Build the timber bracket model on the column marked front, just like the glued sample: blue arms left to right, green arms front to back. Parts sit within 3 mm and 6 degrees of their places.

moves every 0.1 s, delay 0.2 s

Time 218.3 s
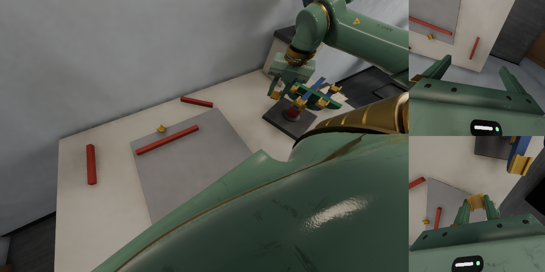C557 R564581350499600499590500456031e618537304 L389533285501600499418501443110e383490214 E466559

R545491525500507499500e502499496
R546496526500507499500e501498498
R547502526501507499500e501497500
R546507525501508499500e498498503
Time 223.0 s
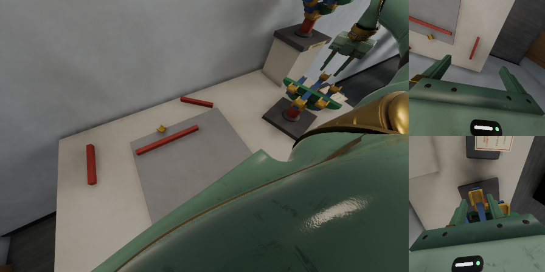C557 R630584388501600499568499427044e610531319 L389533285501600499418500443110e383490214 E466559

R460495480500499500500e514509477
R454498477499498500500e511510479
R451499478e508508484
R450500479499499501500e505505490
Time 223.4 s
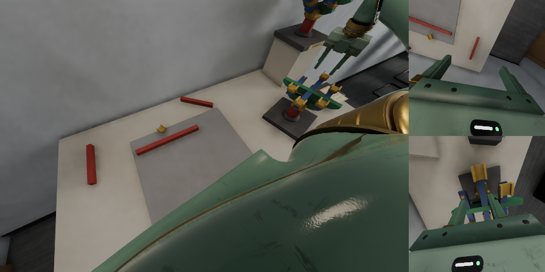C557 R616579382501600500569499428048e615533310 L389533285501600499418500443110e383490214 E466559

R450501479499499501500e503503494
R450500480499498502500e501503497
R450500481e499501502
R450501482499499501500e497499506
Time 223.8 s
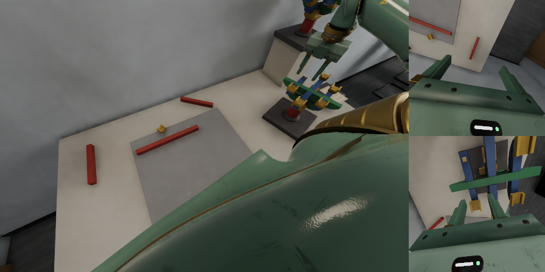C557 R594579373502600500571499429048e618536305 L389533285501600499418500443110e383490214 E466559

R449500482499498501500e494498511
R449500483e492498514
R449500484500499501500
R450500484500498500500
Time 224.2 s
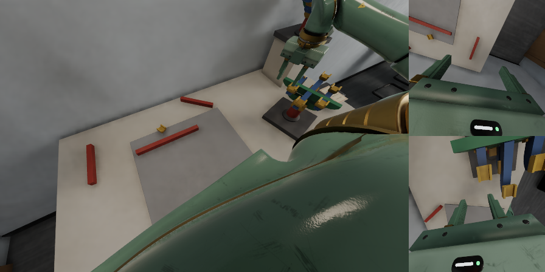C557 R572579365501600500573499431048e617536307 L389533285501600499418500443110e383490214 E466559

R449500485
R449500486499499501500
R449500487499498501500
R448500488
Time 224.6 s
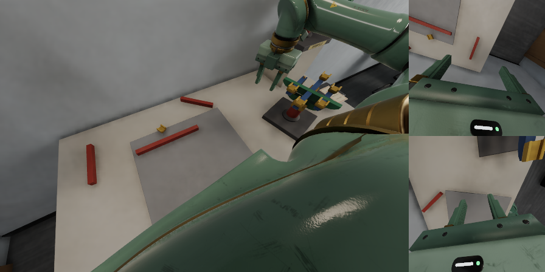C557 R550579359501600500574499432048e611532317 L389533285501600499418500443110e383490214 E466559

R448500488
R448501489500499501500e464486530
R448504491500498501500e460486528
R449507492
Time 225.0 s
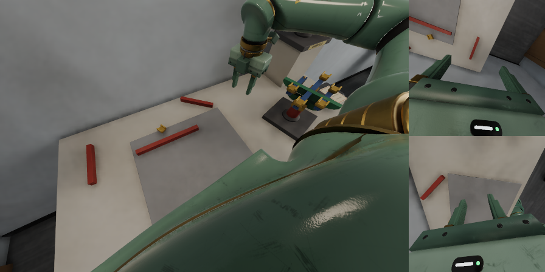C557 R527580353501600500575499434048e599526330 L389533285501600499418500443110e383490214 E466559

R449511492499499501500
R450516493500498501500
R451520494
R453523495500499501500
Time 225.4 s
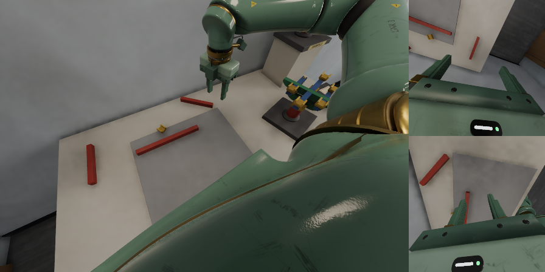C557 R505584350501600500577499436048e580522341 L389533286501600499418500443110e383490214 E466559

R454526497500499501500
R456529498500498501500
R457531498
R458532498500499501500
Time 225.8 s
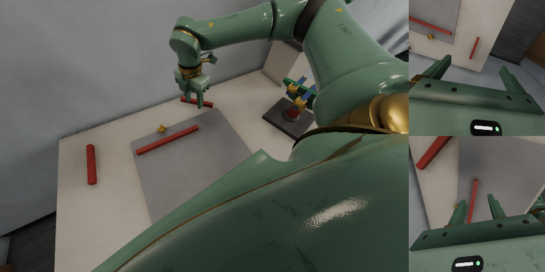C557 R485594348501600500578499437048e559526347 L389533286501600499418500443110e383490214 E466559

R458533498500498501500
R458534498
R458534498501499500500
R459532498501499500500
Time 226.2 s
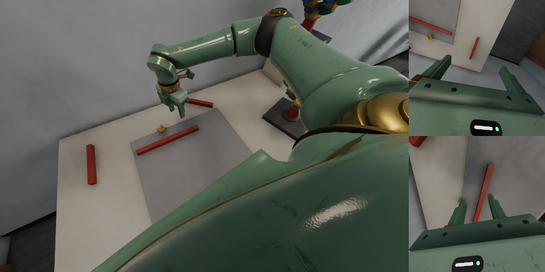C557 R466608347501600499580499439048e539534348 L389533286501600499418500443110e383490214 E466559

R461530498501498501500
R469524499
R479516499
R488509499
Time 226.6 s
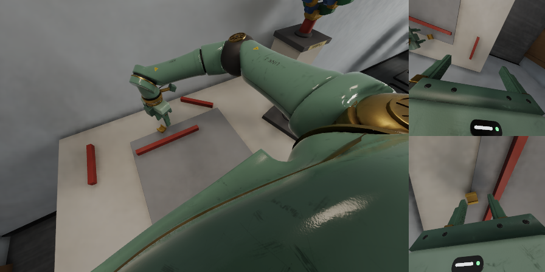C557 R449622346501600499581499441048e520544342 L389533286501600499418500443110e383490214 E466559

hold
R499501500
hold
hold
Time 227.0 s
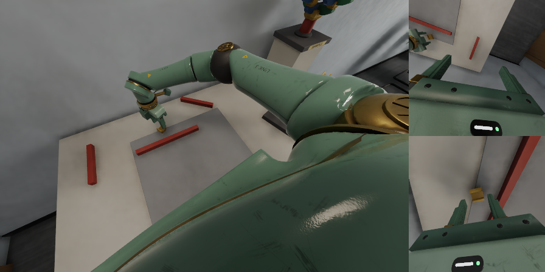C557 R445625346501600500581499441048e514547338 L389533286501600499418500443110e383490214 E466559

hold
R500506499
R500514498
R500520498
R500522499
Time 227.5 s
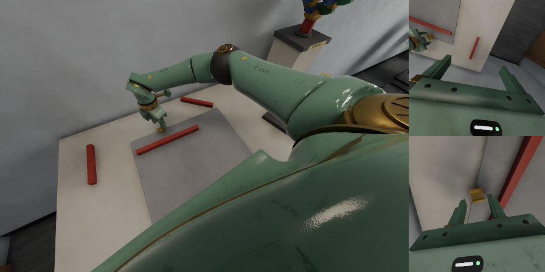C557 R444627346500600500581500441048e513548338 L389533286501600499418500443110e383490214 E466559

R500518499
R500511500
hold
hold
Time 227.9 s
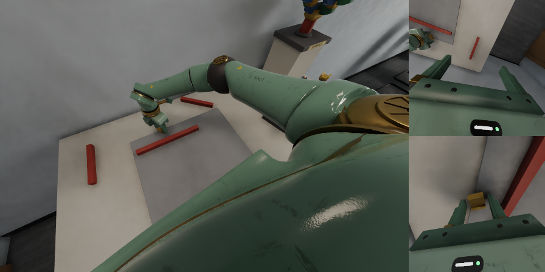C557 R444636345500600500581499441048e512553336 L389533286501600499418500443110e383490214 E466559

R500499500500500500460
R500500500500500500460
R500500499500500500463
hold
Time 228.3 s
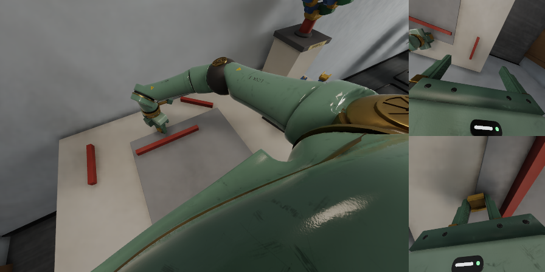C557 R444636345500600500581499441031e511554335 L389533286501600499418500443110e383490214 E466559

R501499500
R501494500
R501487500
R500477499
R500471499
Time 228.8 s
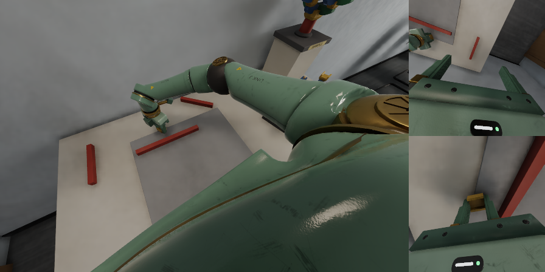C557 R444635345500600500581500441031e512553336 L389533286501600499418500443110e383490214 E466559

R501476500500500500500
R500484500
R500492499
hold
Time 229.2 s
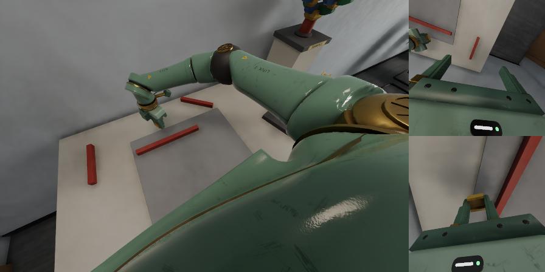C557 R444625346500600500581500441031e514547339 L389533286501600499418501443110e383490214 E466559

hold
hold
R508497502500502500500
R518493505500504500500
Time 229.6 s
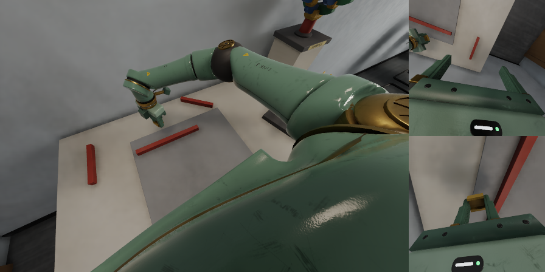C557 R444623345500600500581500441031e514546339 L389533286501600499418500443110e383490214 E466559

R531488508500508500500e531488515
R541484510500512500500e541485517
R547482512499514500500
R548482513499515500500
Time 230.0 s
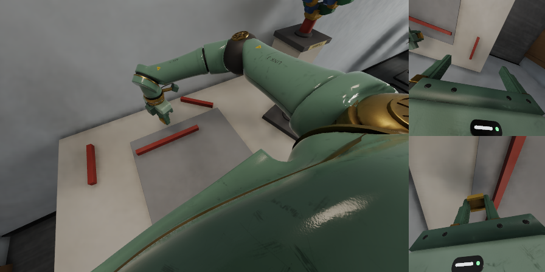C557 R454619348500600501575501434031e522543343 L389533285501600499418501443110e383490214 E466559

R548482513499515499500
R548482512500515499500
R548482512500515499500
R548482512499515499500
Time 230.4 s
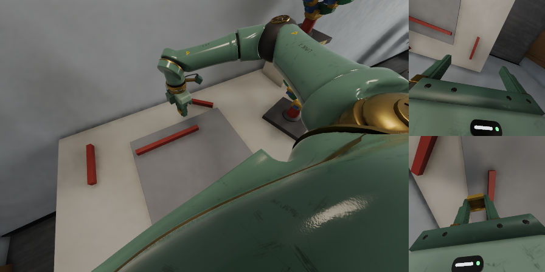C557 R475611354499600500558500419031e543537348 L389533285501600499418501443110e383490214 E466559

R548482512499515499500
R548482513500515500500
R548482513500515500500
R548482513499516499500
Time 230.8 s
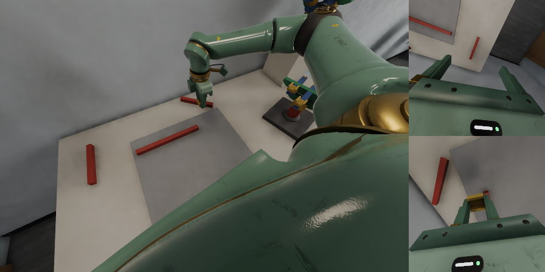C557 R496603360500600500539500408031e564533347 L389533285501600499418501443110e383490214 E466559

R548482513499515499500
R547482513500515499500
R547482512500515499500
R547482513500515500500
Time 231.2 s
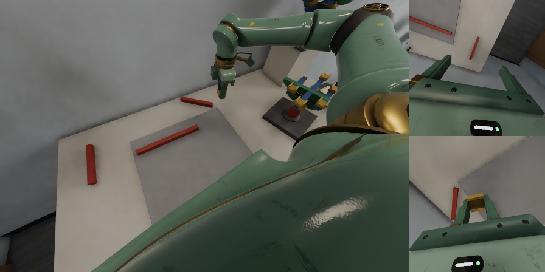C557 R517596366500600500516500401031e582530340 L389533285501600499418501443110e383490214 E466559

R548482513500515500500
R548482513499515499500
R547482513499515499500
R547482514500515499500
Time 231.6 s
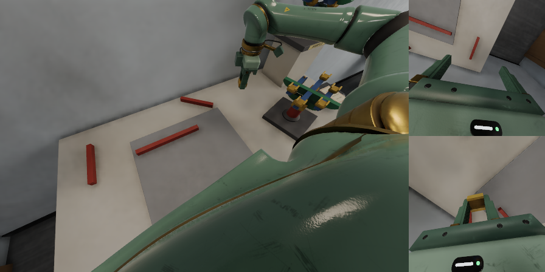C557 R538588372500600500494500400031e597529331 L389533285501600499418501443110e383490214 E466559

R548482514500515499500
R549483514500515500500
R549487514500515500500
R549490514500515499500
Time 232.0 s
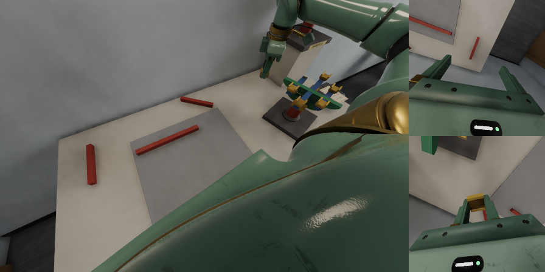C557 R559580378500600499471499404031e605530324 L389533285501600499418501443110e383490214 E466559

R550495514500515499500
R550500514500515499500
R551507514500515499500
R549512514500515499500
